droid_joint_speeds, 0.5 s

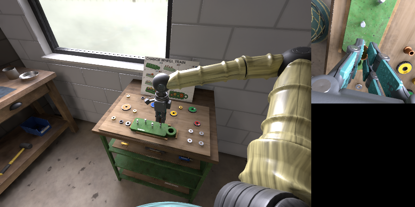R joints 124 66 49 126 95 74 9, 580 -332 116, 0 0 -100, 70 -71 0, 10. Torso joints 676. Base. Head -29 40. Camera 124 -43 675, 67 -38 -64, -49 -87 0

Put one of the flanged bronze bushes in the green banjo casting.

[-0.06, -0.01, -0.04, -0.01, -0.06, -0.07, 0.01, 1.00, 0.000, 0.000, 0.000, 0.000, 0.00, 0.00]
